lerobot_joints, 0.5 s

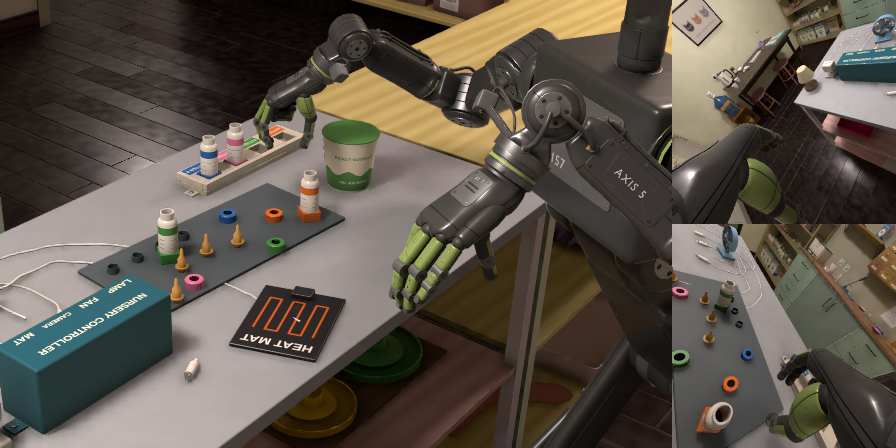R joints -24 53 49 122 51 -88 23, 336 -522 992, 1 -1 -100, 90 -43 1, 46, tips 15 16 124, 24 77 125, 7 77 125, -10 40 66, -22 39 59. L joints 92 57 -57 109 74 -98 46, 483 267 1185, 0 0 -100, -100 0 0, 96, tips 15 12 123, 21 -106 124, 4 -106 125, -13 -107 122, -28 -104 102. Torso joints 448. Base. Camera 1067 1164 1840, -39 -78 -48, -90 43 4
{"right_j1.pos": -23.7, "right_j2.pos": 52.7, "right_j3.pos": 48.7, "right_j4.pos": 122.1, "right_j5.pos": 50.9, "right_j6.pos": -88.0, "right_j7.pos": 23.3, "right_grip.pos": 48, "right_thumb_x.pos": 15.0, "right_thumb_y.pos": 16.4, "right_thumb_z.pos": 124.3, "right_index_x.pos": 23.9, "right_index_y.pos": 77.0, "right_index_z.pos": 125.5, "right_middle_x.pos": 6.7, "right_middle_y.pos": 77.3, "right_middle_z.pos": 124.9, "right_ring_x.pos": -10.0, "right_ring_y.pos": 39.9, "right_ring_z.pos": 66.3, "right_little_x.pos": -21.6, "right_little_y.pos": 38.8, "right_little_z.pos": 59.3, "left_j1.pos": 91.6, "left_j2.pos": 57.4, "left_j3.pos": -56.9, "left_j4.pos": 109.5, "left_j5.pos": 73.5, "left_j6.pos": -98.0, "left_j7.pos": 45.6, "left_grip.pos": 100, "left_thumb_x.pos": 15.1, "left_thumb_y.pos": 12.0, "left_thumb_z.pos": 123.1, "left_index_x.pos": 21.1, "left_index_y.pos": -105.6, "left_index_z.pos": 124.2, "left_middle_x.pos": 4.0, "left_middle_y.pos": -106.2, "left_middle_z.pos": 125.3, "left_ring_x.pos": -12.5, "left_ring_y.pos": -106.9, "left_ring_z.pos": 121.5, "left_little_x.pos": -28.1, "left_little_y.pos": -104.4, "left_little_z.pos": 102.2, "t1.pos": 448.3, "forward.pos": 0.0, "left.pos": 0.0, "turn_left.pos": 0.0}

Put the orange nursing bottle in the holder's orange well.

{"right_j1.pos": -27.7, "right_j2.pos": 48.8, "right_j3.pos": 49.4, "right_j4.pos": 130.5, "right_j5.pos": 59.4, "right_j6.pos": -85.8, "right_j7.pos": 12.9, "right_grip.pos": 48, "right_thumb_x.pos": 15.4, "right_thumb_y.pos": 16.0, "right_thumb_z.pos": 124.3, "right_index_x.pos": 23.9, "right_index_y.pos": 77.0, "right_index_z.pos": 125.5, "right_middle_x.pos": 6.7, "right_middle_y.pos": 78.0, "right_middle_z.pos": 124.9, "right_ring_x.pos": -10.0, "right_ring_y.pos": 40.0, "right_ring_z.pos": 65.7, "right_little_x.pos": -21.2, "right_little_y.pos": 39.1, "right_little_z.pos": 59.0, "left_j1.pos": 91.6, "left_j2.pos": 57.4, "left_j3.pos": -56.9, "left_j4.pos": 109.5, "left_j5.pos": 73.5, "left_j6.pos": -98.0, "left_j7.pos": 45.6, "left_grip.pos": 100, "left_thumb_x.pos": 15.1, "left_thumb_y.pos": 12.0, "left_thumb_z.pos": 123.1, "left_index_x.pos": 21.1, "left_index_y.pos": -105.6, "left_index_z.pos": 124.2, "left_middle_x.pos": 4.0, "left_middle_y.pos": -106.2, "left_middle_z.pos": 125.3, "left_ring_x.pos": -12.5, "left_ring_y.pos": -106.9, "left_ring_z.pos": 121.5, "left_little_x.pos": -28.1, "left_little_y.pos": -104.4, "left_little_z.pos": 102.2, "t1.pos": 448.1, "forward.pos": 0.0, "left.pos": -0.1, "turn_left.pos": 0.0}
